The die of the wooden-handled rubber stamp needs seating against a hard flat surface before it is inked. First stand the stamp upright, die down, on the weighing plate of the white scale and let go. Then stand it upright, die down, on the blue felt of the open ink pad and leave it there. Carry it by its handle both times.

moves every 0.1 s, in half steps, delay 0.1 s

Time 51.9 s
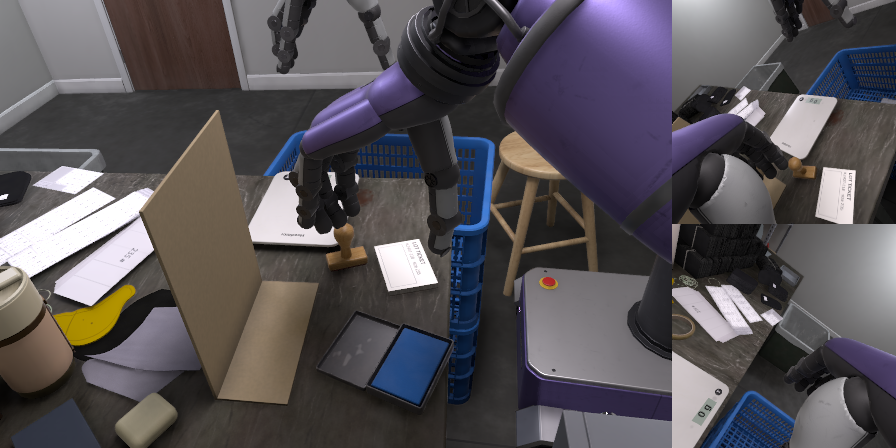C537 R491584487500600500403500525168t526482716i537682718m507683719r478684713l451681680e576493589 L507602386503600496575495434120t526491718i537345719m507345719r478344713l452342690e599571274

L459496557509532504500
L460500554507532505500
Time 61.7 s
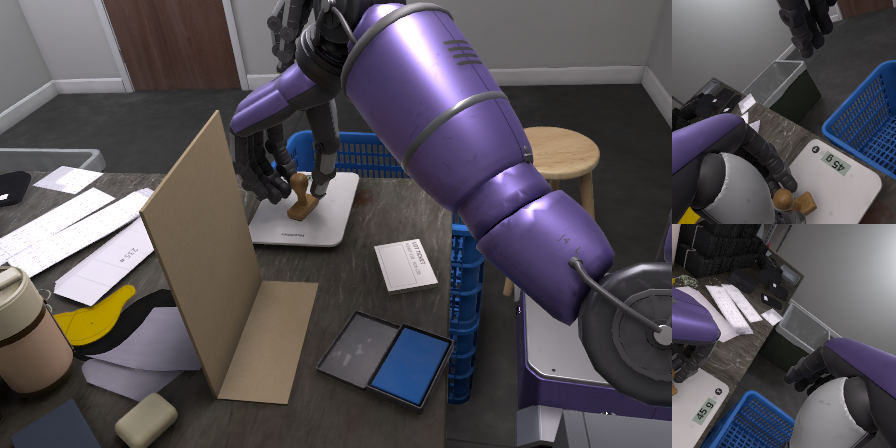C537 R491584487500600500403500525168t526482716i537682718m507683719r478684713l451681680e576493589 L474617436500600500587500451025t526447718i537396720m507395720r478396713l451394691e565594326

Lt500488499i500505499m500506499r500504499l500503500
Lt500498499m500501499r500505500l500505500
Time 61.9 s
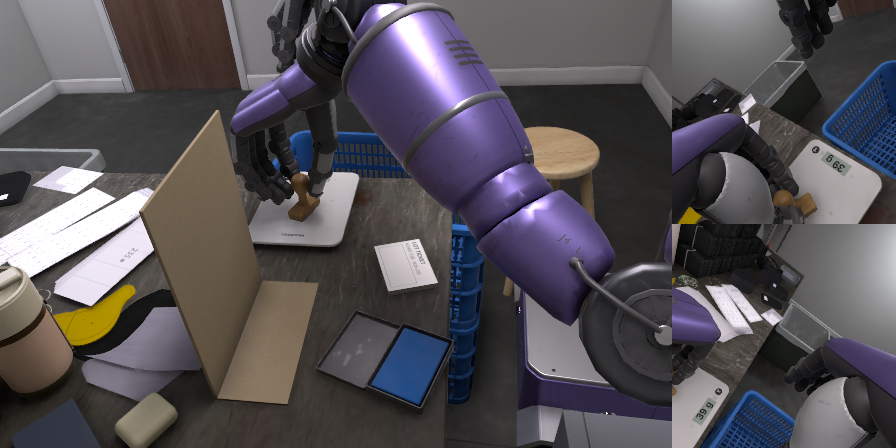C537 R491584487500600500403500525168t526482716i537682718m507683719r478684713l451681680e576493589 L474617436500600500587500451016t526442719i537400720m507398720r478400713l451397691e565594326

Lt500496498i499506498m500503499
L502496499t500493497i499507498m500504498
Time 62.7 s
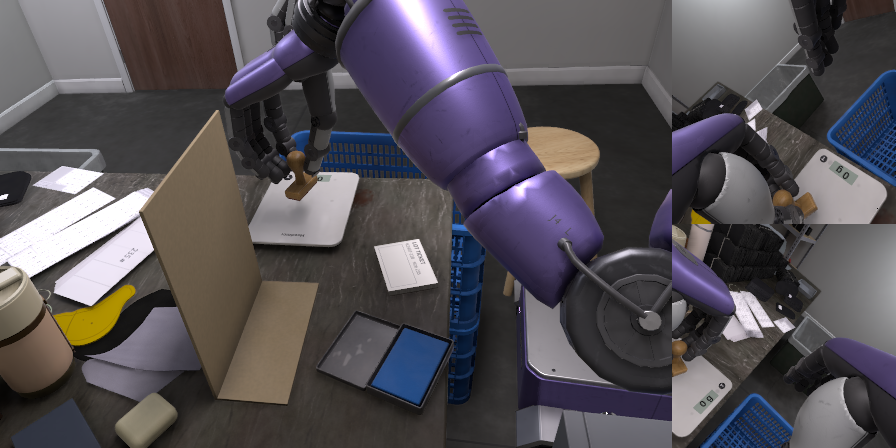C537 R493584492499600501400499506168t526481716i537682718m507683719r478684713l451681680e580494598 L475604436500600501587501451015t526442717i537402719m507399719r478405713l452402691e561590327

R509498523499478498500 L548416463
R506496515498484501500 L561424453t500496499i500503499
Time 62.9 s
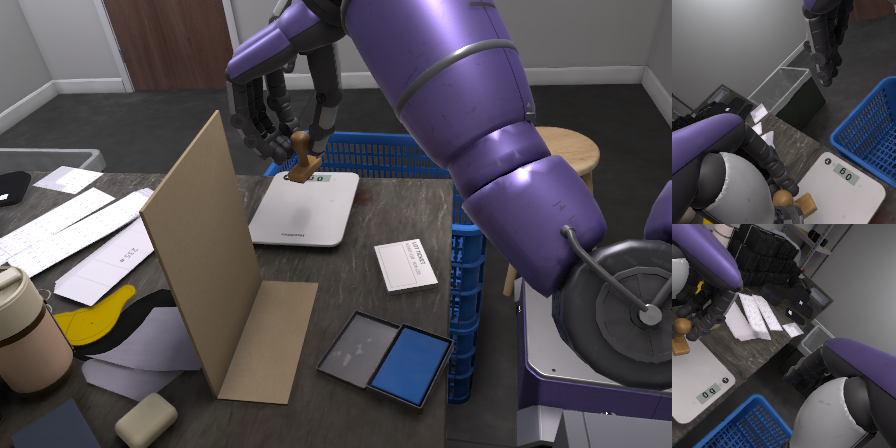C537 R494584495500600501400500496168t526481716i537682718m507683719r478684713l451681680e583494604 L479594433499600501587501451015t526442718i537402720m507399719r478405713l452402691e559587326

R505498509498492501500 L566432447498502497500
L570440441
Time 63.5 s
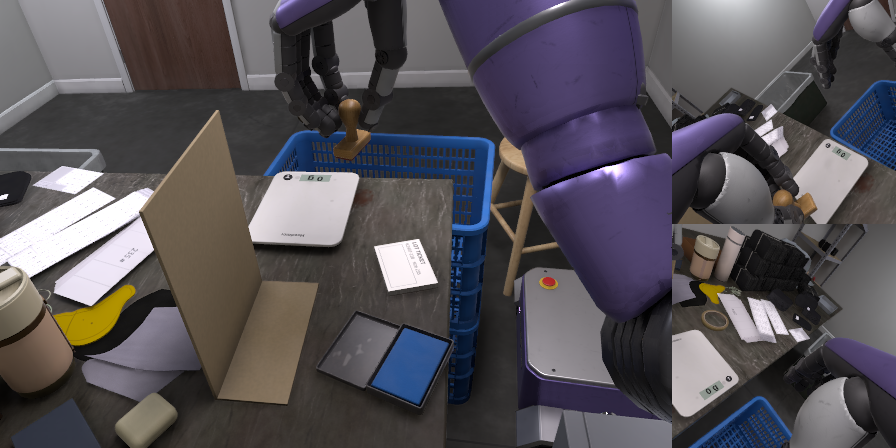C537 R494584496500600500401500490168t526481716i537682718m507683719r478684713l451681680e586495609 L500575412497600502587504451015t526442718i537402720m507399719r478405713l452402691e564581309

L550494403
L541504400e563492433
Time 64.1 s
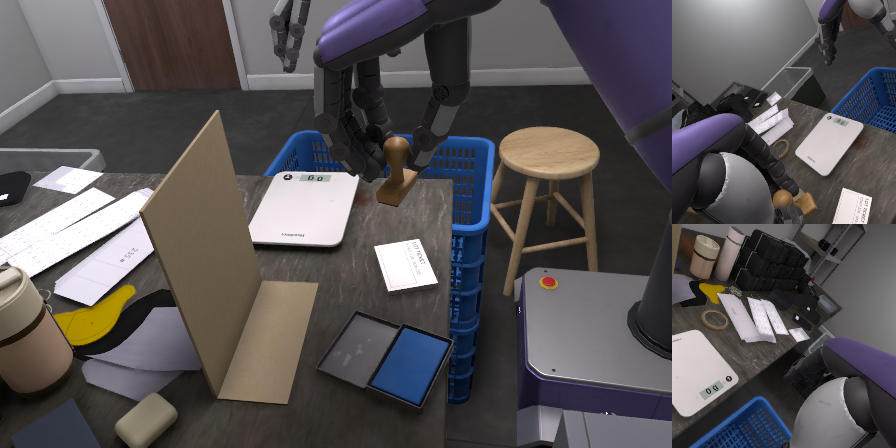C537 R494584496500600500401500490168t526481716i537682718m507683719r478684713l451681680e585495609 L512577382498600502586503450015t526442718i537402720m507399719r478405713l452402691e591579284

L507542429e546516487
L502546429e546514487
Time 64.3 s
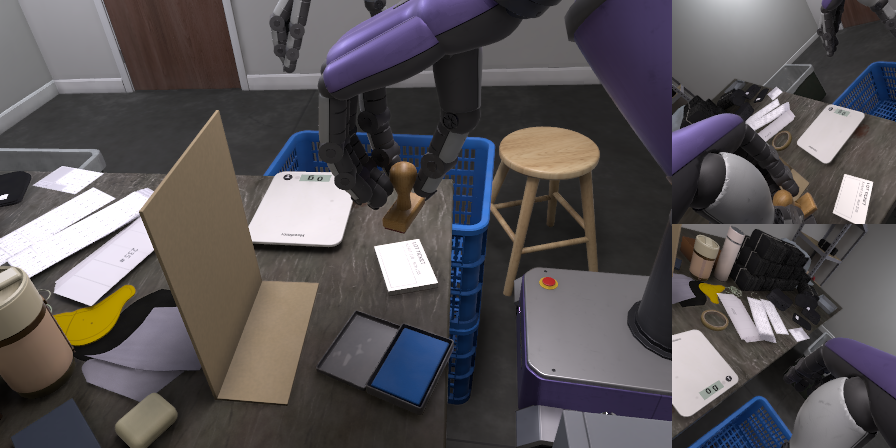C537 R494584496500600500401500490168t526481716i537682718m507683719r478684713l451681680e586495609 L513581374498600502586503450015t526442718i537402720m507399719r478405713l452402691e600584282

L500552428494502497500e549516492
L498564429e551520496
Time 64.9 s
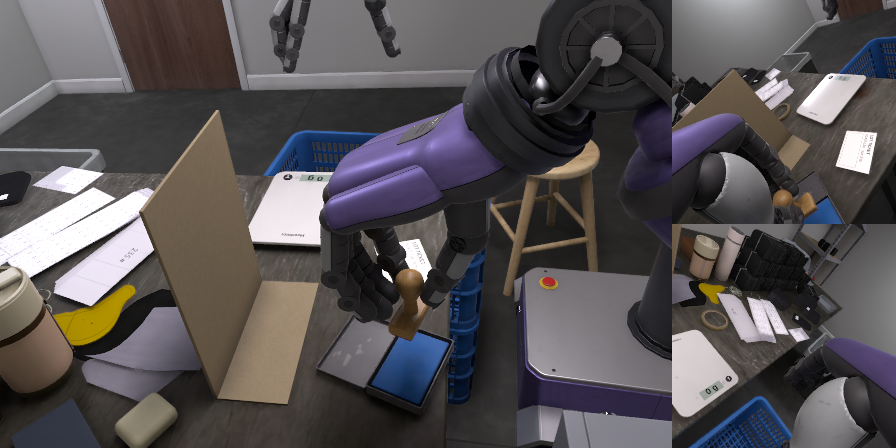C537 R494584496500600500400500490168t526481716i537682718m507683719r478684713l451681680e586495609 L512603353500600502586501449015t526442718i537402720m507399719r478405713l452402691e625595281

L502550496
L502532499
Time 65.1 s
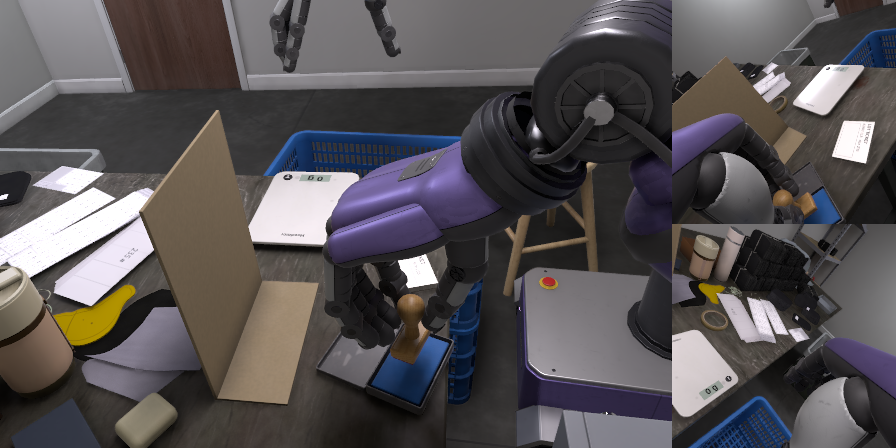C537 R494584497500600500400500490168t526481716i537682718m507683719r478684713l451681680e586495609 L512610352500600501586500449015t526442718i537402720m507399719r478405713l452402691e630597283

hold
L503504498
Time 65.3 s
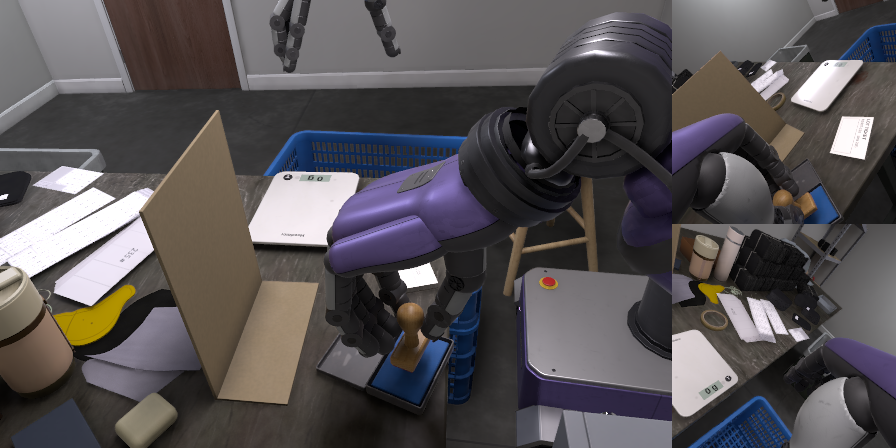C537 R494584497500600500400500490168t526481716i537682718m507683719r478684713l451681680e586495609 L511613352500600499586499449015t526442718i537402720m507399719r478405713l452402691e632598283

hold
hold
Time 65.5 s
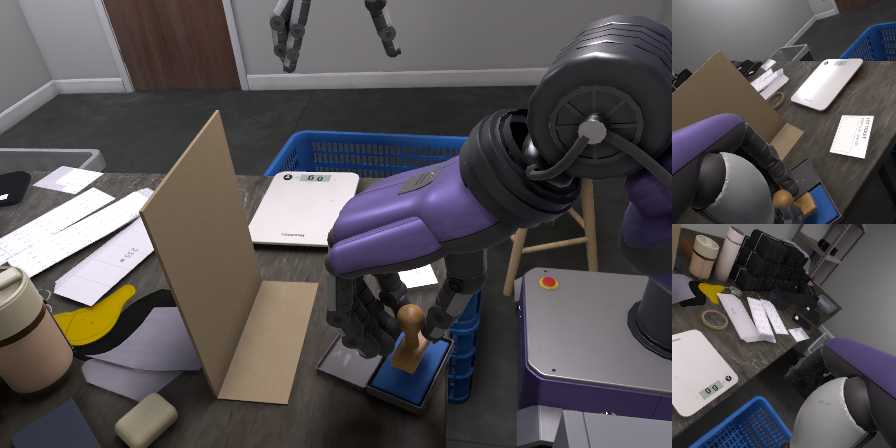C537 R494585497500600500400500490168t526481716i537682718m507683719r478684713l451681680e586495609 L512613352500600499586500449015t526442718i537402720m507399719r478405713l452402691e632598283

hold
hold
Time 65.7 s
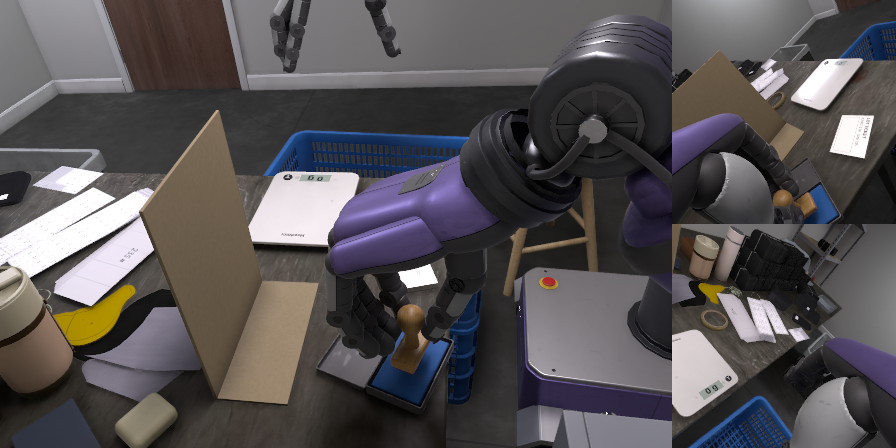C537 R494585497500600500400500490168t526481716i537682718m507683719r478684713l451681680e586495609 L511613352500600499586500449015t526442718i537402720m507399719r478405713l452402691e632598283

R504496495
hold
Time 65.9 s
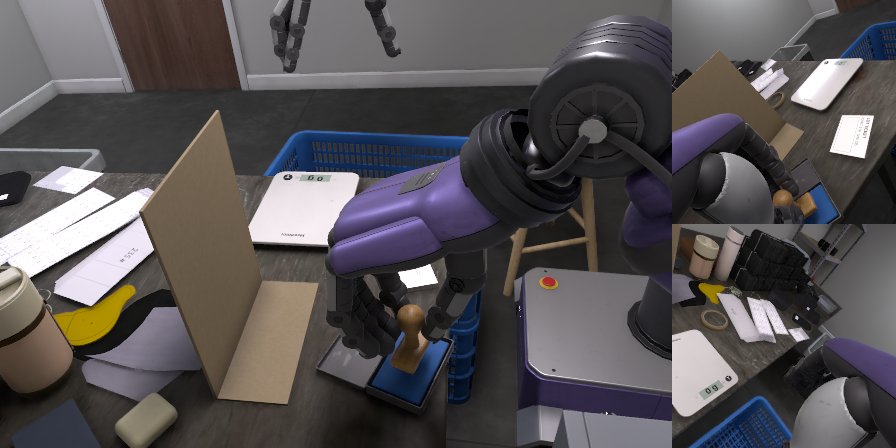C537 R494584497500600500400500490168t526481716i537682718m507683719r478684713l451681680e586495609 L511613352500600499586500449015t526442718i537402720m507399719r478405713l452402691e632598283

R504496495
hold
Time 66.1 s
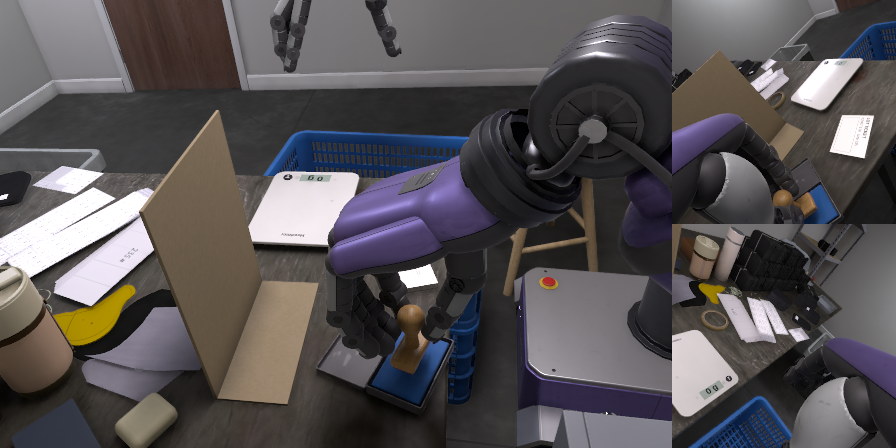C537 R494584496500600500400500490168t526481716i537682718m507683719r478684713l451681680e586495609 L512613352500600499586500449015t526442718i537402720m507399719r478405713l452402691e632598283

hold
L503508498
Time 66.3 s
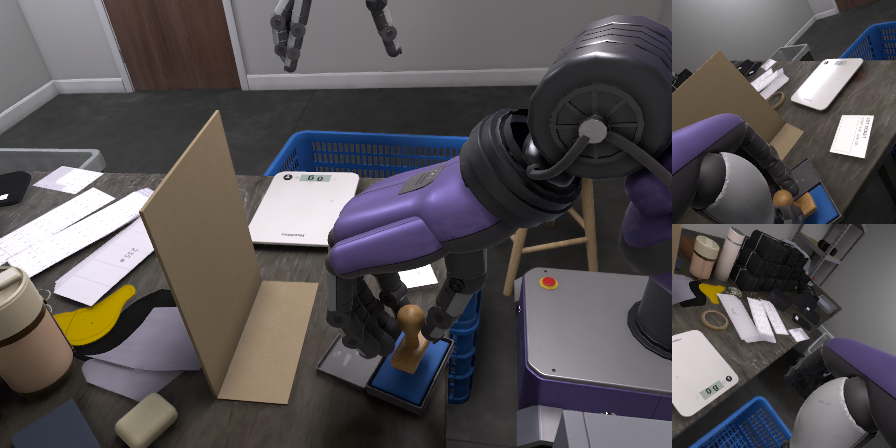C537 R494584496500600500400500490168t526481716i537682718m507683719r478684713l451681680e585495609 L512613352500600499586500449015t526442718i537402720m507399719r478405713l452402691e632598283

L503516498
L504520500
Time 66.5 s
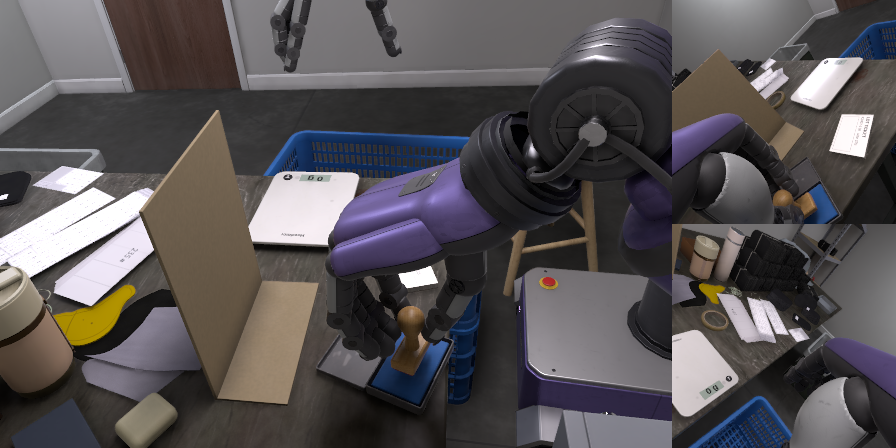C537 R494584496500600500400500490168t526481716i537682718m507683719r478684713l451681680e585495609 L512614352500600499586499449015t526442718i537402720m507399719r478405713l452402691e633598283

L503520501
L502518499e488514514
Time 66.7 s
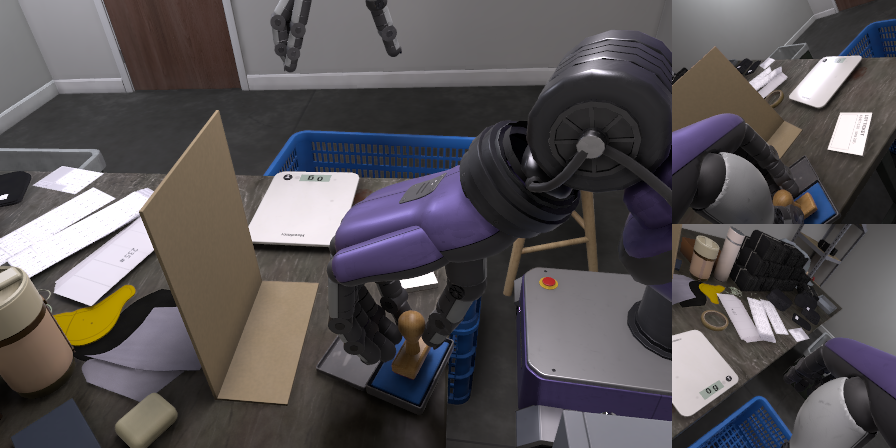C537 R494584497500600500400500490168t526481716i537682718m507683719r478684713l451681680e585495609 L512616352500600499586499449015t526442718i537402720m507399719r478405713l452402691e634598283

L503516498
R501498495 L501502495500500500500
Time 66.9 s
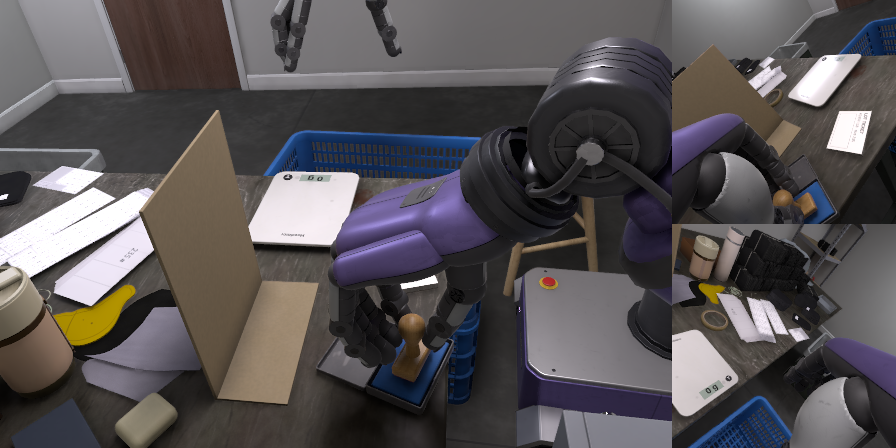C537 R494584497500600500400500490168t526481716i537682718m507683719r478684713l451681680e585495609 L512616352500600499586500449015t526442718i537402720m507399719r478405713l452402691e635599284

hold
hold
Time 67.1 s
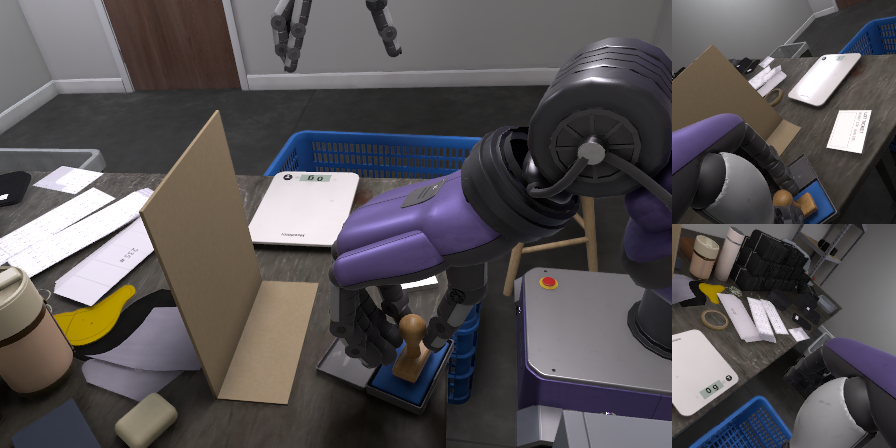C537 R494585497500600500400500490168t526481716i537682718m507683719r478684713l451681680e585495609 L512617352500600498586499449015t526442718i537402720m507399719r478405713l452402691e635599284

hold
hold
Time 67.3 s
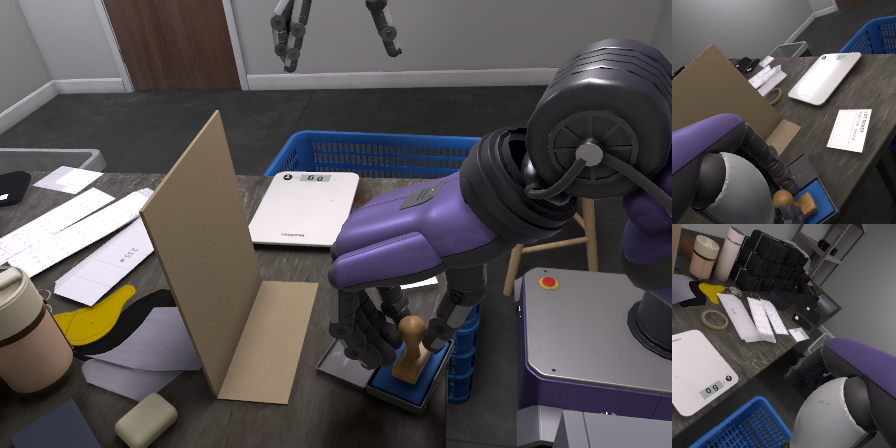C537 R494584497500600500400500490168t526481716i537682718m507683719r478684713l451681680e586495609 L512617352500600498586499449015t526442718i537402720m507399719r478405713l452402691e635599284

L502500496500500500500e478492494
Le479480484
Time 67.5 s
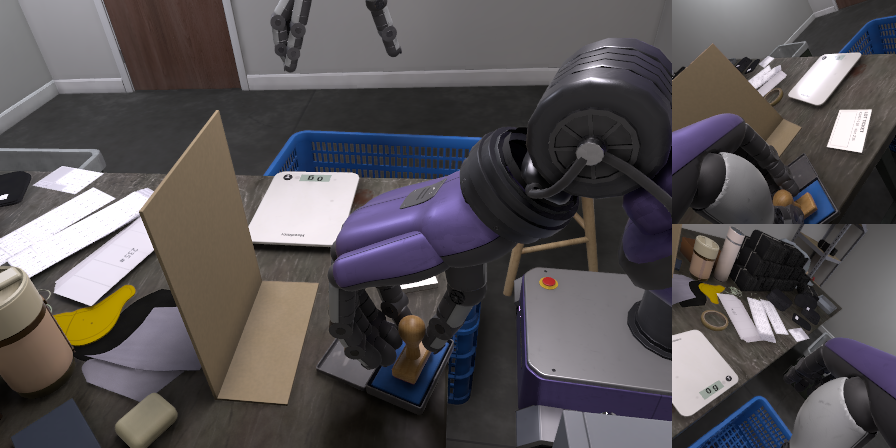C537 R494584497500600500400500490168t526481716i537682718m507683719r478684713l451681680e586495609 L512617352500600498586499449015t526442718i537402720m507399719r478405713l452402691e635599284

Le481470476
L502498499e483468475
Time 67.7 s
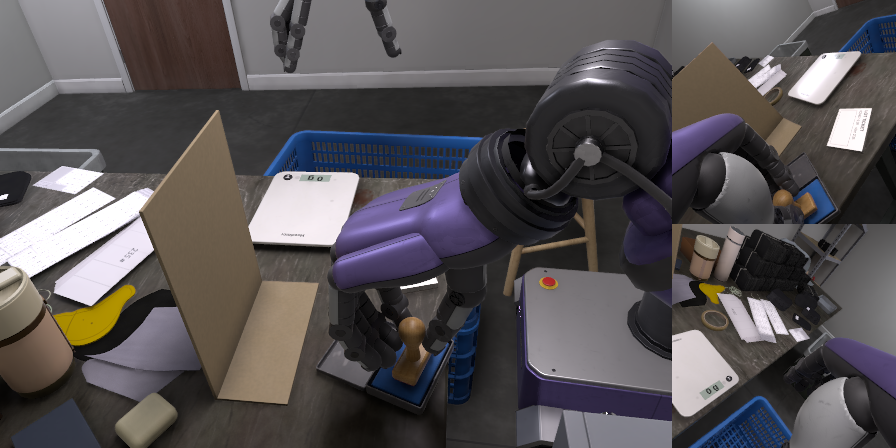C537 R494584496500600500400500490168t526481716i537682718m507683719r478684713l451681680e586495609 L512617351500600498586499449015t526442718i537402720m507399719r478405713l452402691e635597282

Le482480485
hold
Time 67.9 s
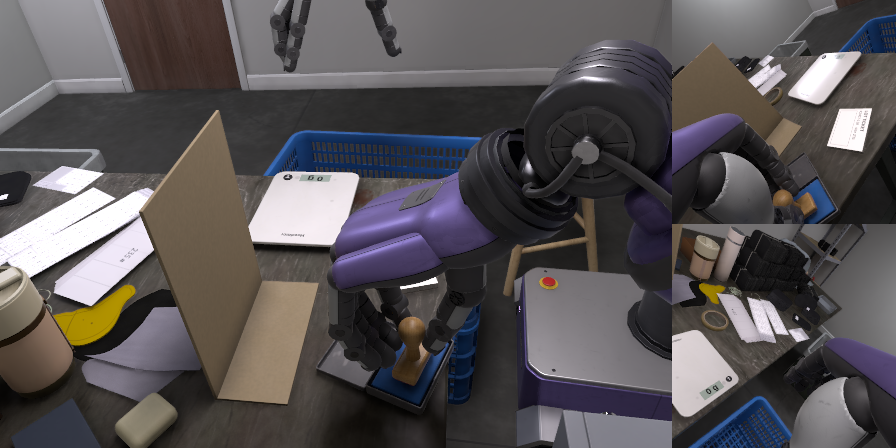C537 R494584496500600500400500490168t526481716i537682718m507683719r478684713l451681680e585495609 L512617351500600498586499449015t526442718i537402720m507399719r478405713l452402691e635594279

hold
hold
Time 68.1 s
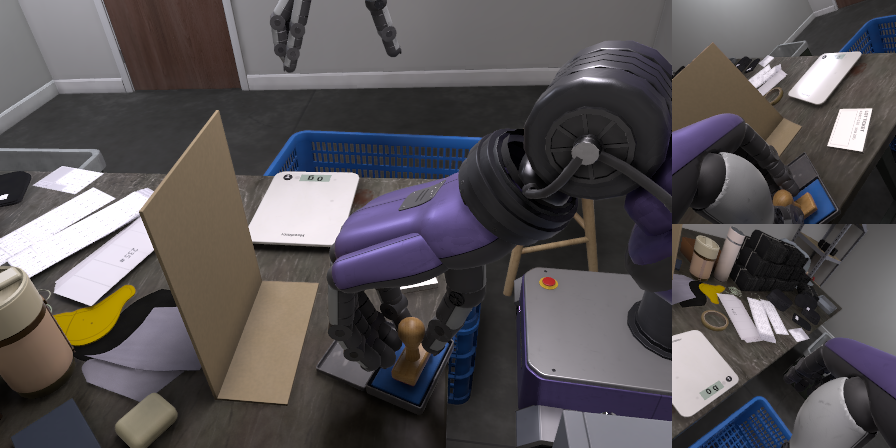C537 R494584496500600500400500490168t526481716i537682718m507683719r478684713l451681680e586495609 L511617351500600498586499449015t526442718i537402720m507399719r478405713l452402691e635593278

hold
L503498498e478480485
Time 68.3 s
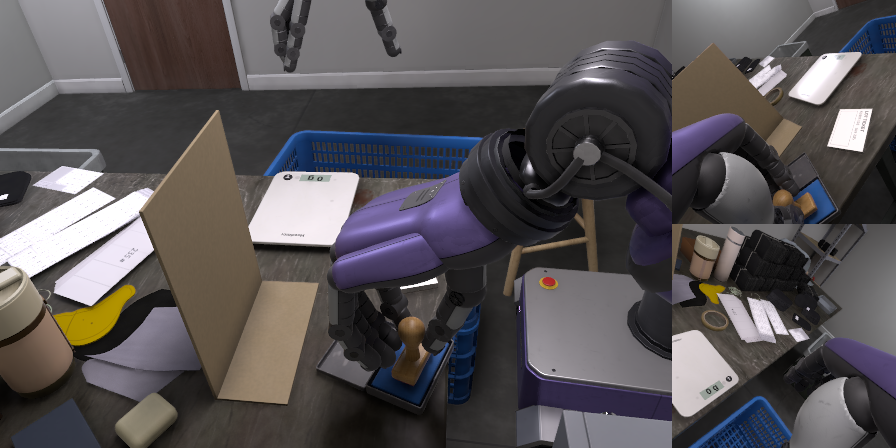C537 R494584496500600500400500490168t526481716i537682718m507683719r478684713l451681680e586495609 L512617351500600498586499449015t526442718i537402720m507399719r478405713l452402691e635593278

Le478462471
L502498499e477466476
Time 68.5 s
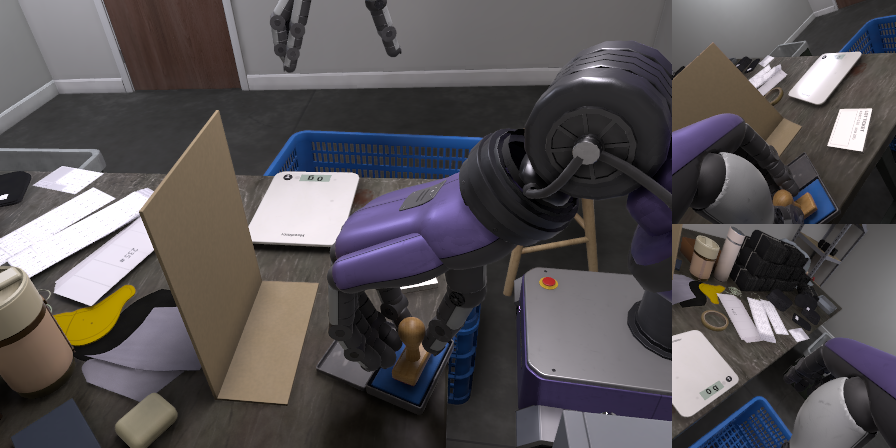C537 R494584496500600500400500490168t526481716i537682718m507683719r478684713l451681680e586495609 L512617351500600498586499449015t526442718i537402720m507399719r478405713l452402691e635591277

hold
hold
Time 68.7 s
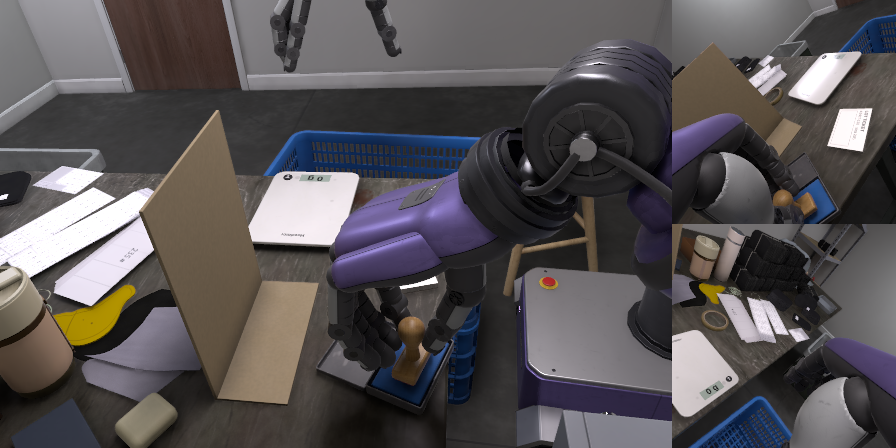C537 R494584496500600500400500490168t526481716i537682718m507683719r478684713l451681680e586495609 L512617351500600498586499449015t526442718i537402720m507399719r478405713l452402691e635588274

hold
hold
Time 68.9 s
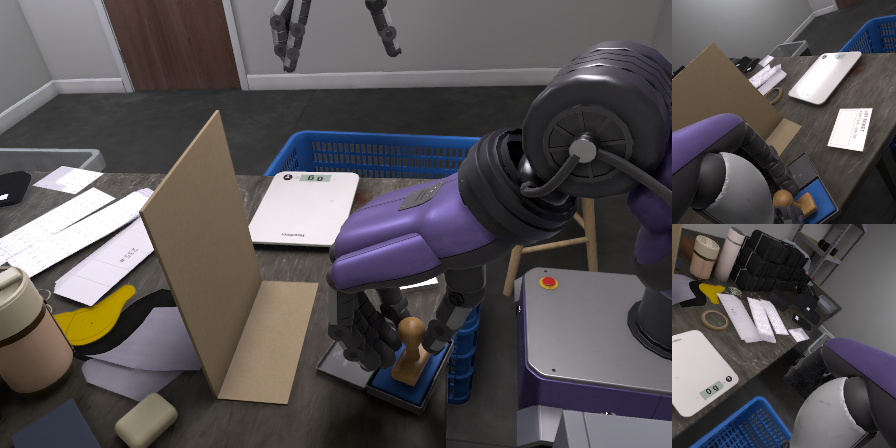C537 R494584496500600500400500490168t526481716i537682718m507683719r478684713l451681680e586495609 L511617351500600498586499449015t526442718i537402720m507399719r478405713l452402691e635588274

L503502501503500501500
L503506501
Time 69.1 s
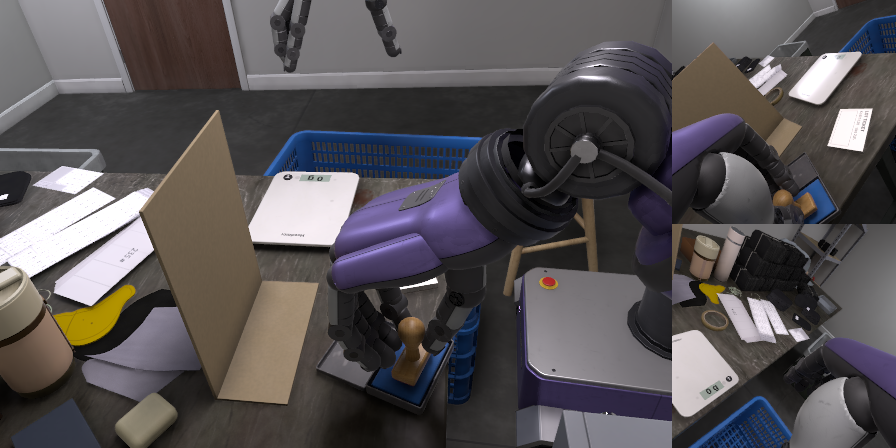C537 R494584496500600500400500490168t526481716i537682718m507683719r478684713l451681680e586495609 L511617351500600498586499449015t526442718i537402720m507399719r478405713l452402691e636588274

L503508498503500501500
L502504499
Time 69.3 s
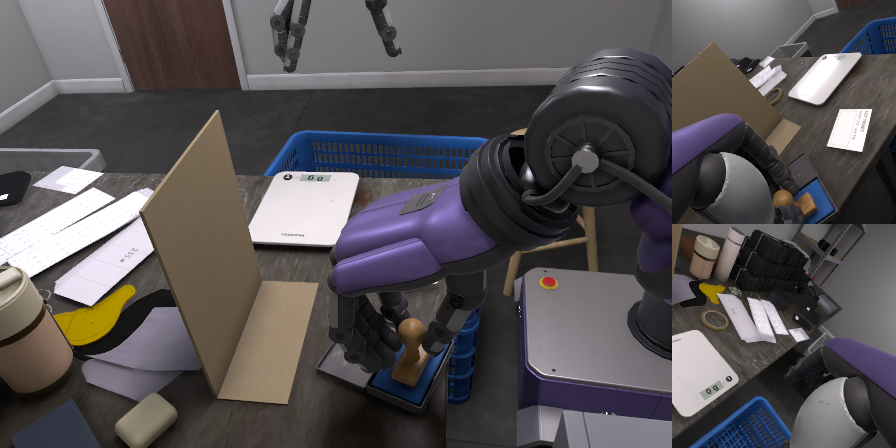C537 R494584496500600500400500490168t526481716i537682718m507683719r478684713l451681680e586495609 L512618351500600499586500449015t526442718i537402720m507399719r478405713l452402691e636588274

L503502501
hold
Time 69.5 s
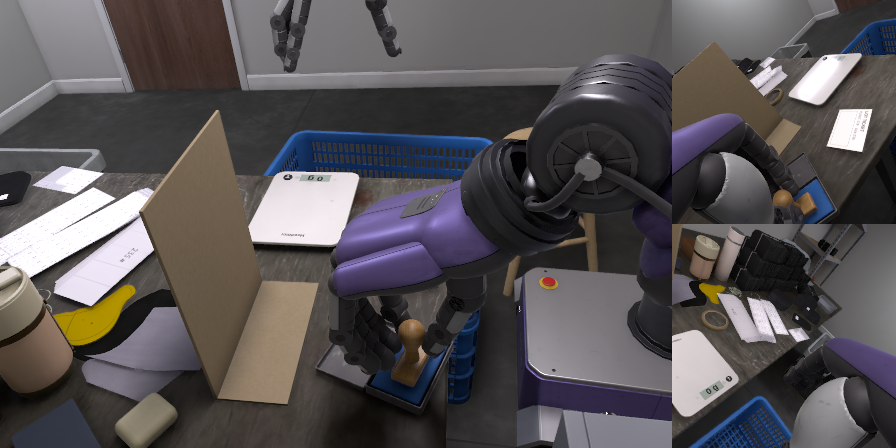C537 R494584496500600500400500490168t526481716i537682718m507683719r478684713l451681680e585495609 L511618351500600500586500449015t526442718i537402720m507399719r478405713l452402691e637589275

hold
hold
Lt499497499i500502499
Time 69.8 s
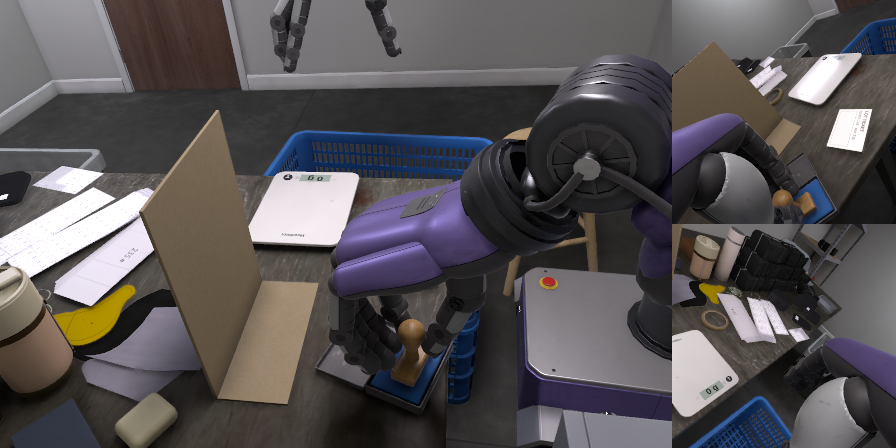C537 R494584496500600500400500490168t526481716i537682718m507683719r478684713l451681680e585495609 L512618351500600500586500449015t526442718i537402720m507399719r478405713l452402691e637589275

L502502499t500499500i500501500m500501500
Lt500501500i500499500m500499500r500499500l500499500
Lt500502500i500497500m500497500r500497500l500497500
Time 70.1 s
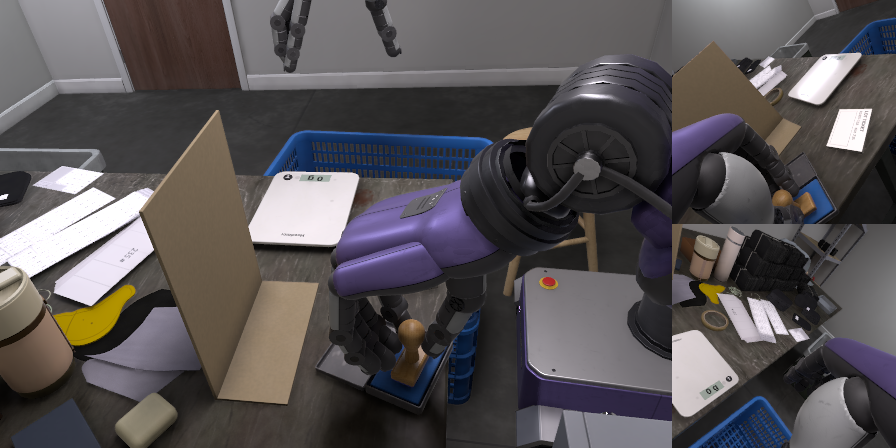C537 R494584496500600500400500490168t526481716i537682718m507683719r478684713l451681680e586495609 L511619351500600500586500449015t526442718i537403719m507399719r478405713l452402691e637589275

L503494498t500504500i500496500m500496500r500496500l500496500
L504490500t500505500i500494500m500494500r500494500l500495500
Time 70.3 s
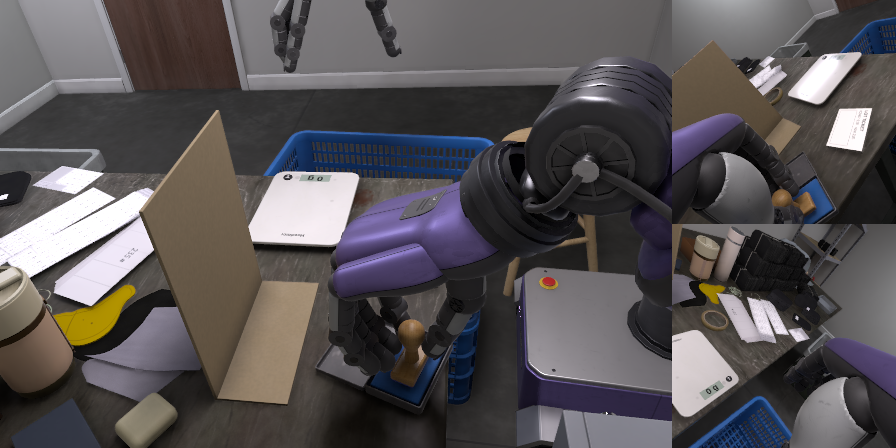C537 R494584496500600500400500490168t526481716i537682718m507683719r478684713l451681680e586495609 L511619351500600500586500449017t526443718i537401719m507398719r478404713l452401691e637589275

L503482501t500511500i500484500m500487500r500483500l501486500
L502474499t500517500i500481500m500483500r500476500l500477500
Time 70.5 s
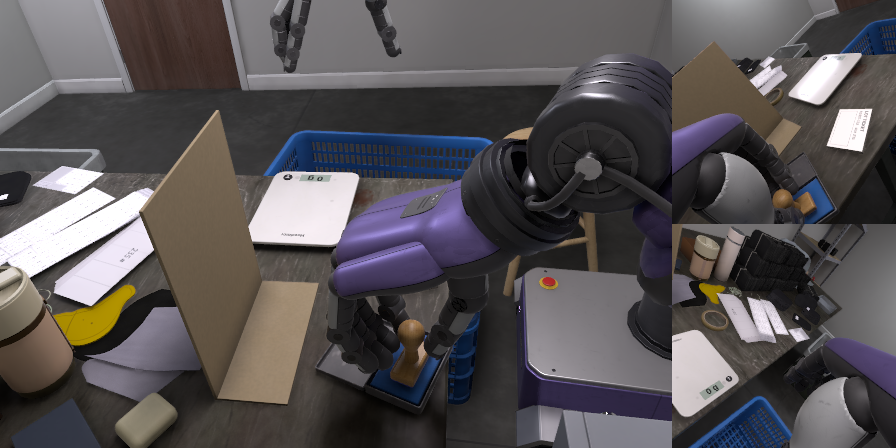C537 R494584496500600500400500490168t526481716i537682718m507683719r478684713l451681680e586495609 L512618351500600500586500449023t526446718i537398719m507395719r478401713l452398691e637589275

L502458499t500523500i500478500m500477500r500472500l500471500
L504442500i500480500m500481500r500480500l500476500
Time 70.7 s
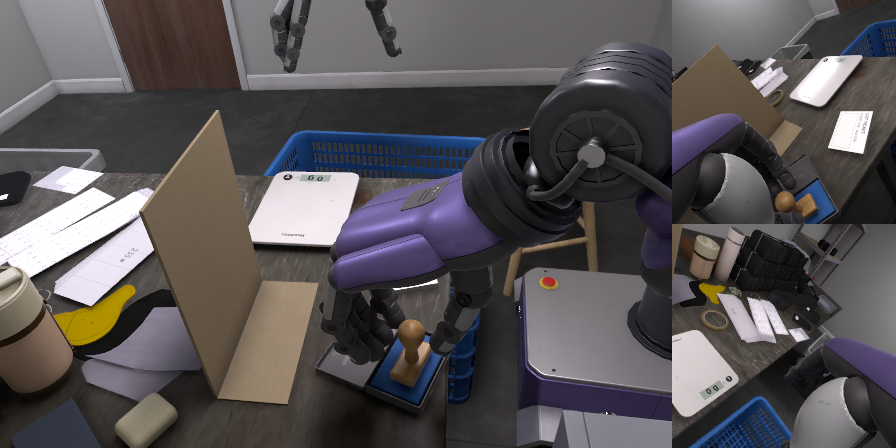C537 R494584496500600500400500490168t526481716i537682718m507683719r478684713l451681680e586495609 L512615351500600500586500449044t526455718i537385719m507384719r478386713l452385691e636588274

L511428496t501508500r500487500l500486500
L518422492
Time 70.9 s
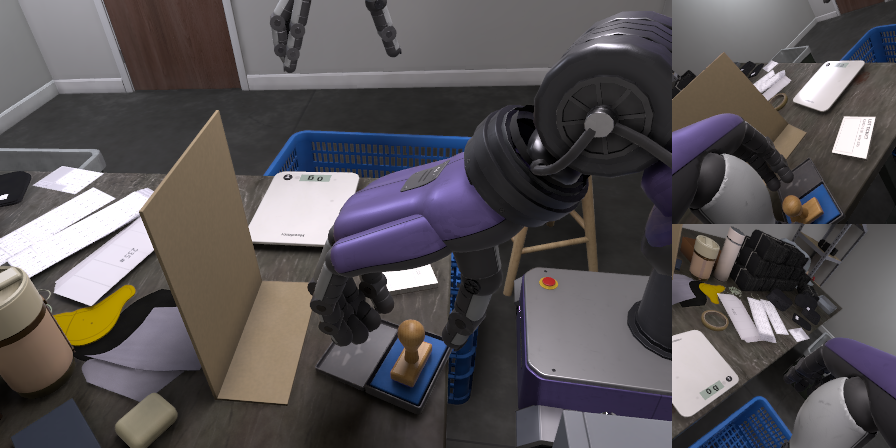C537 R494584496500600500400500490168t526481716i537682718m507683719r478684713l451681680e585495609 L512611351499600500586501449067t526467718i537375719m507372719r478372713l452370691e634586273

L525428488
L527444487
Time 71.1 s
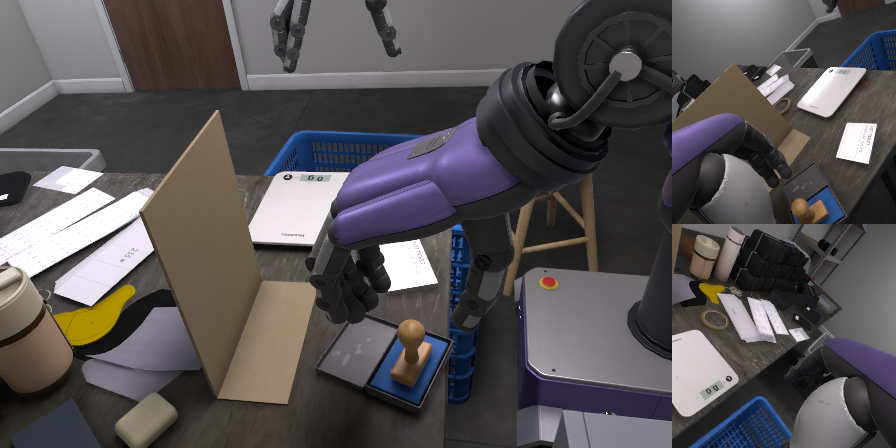C537 R494584496500600500400500490168t526481716i537682718m507683719r478684713l451681680e585495609 L513603350499600500586501449079t526471718i537366719m507365719r478365713l452361691e632583271

L522462490
L515476494
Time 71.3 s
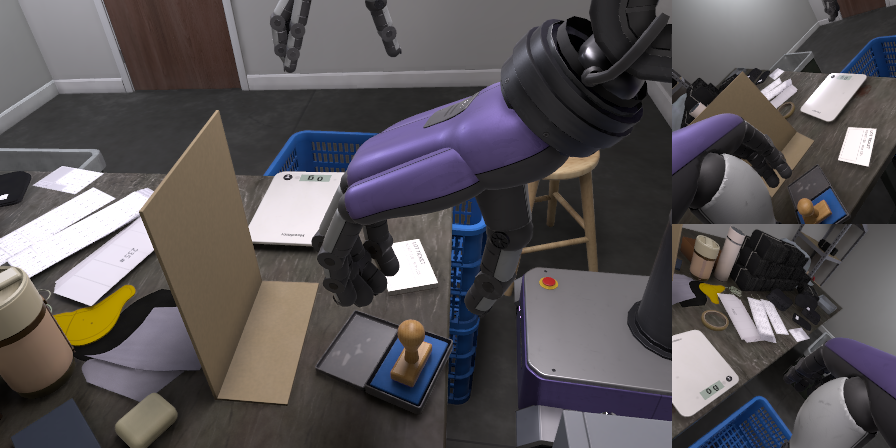C537 R494584496500600500400500490168t526481716i537682718m507683719r478684713l451681680e585495609 L516594348498600500586502449080t527471718i537365719m507365719r478364713l452361691e632583271

L509488495
L504496500
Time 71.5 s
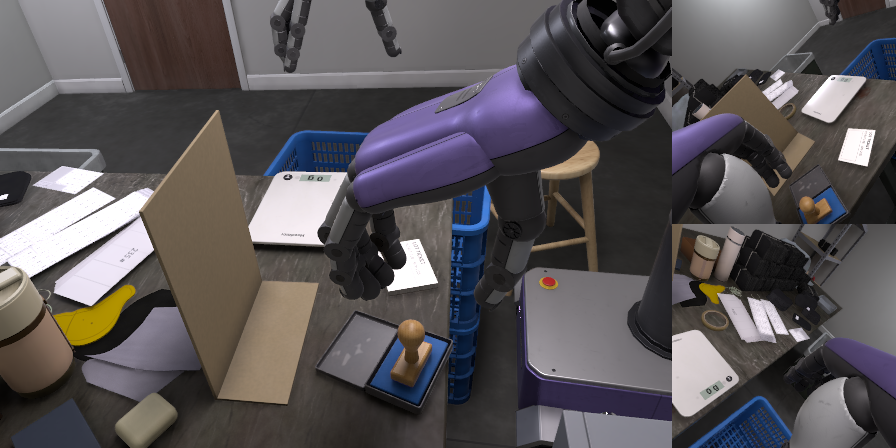C537 R494584496500600500400500490168t526481716i537682718m507683719r478684713l451681680e585495609 L518591348498600500586502449080t527471718i537365719m507365719r478364713l452361691e632582270

hold
hold
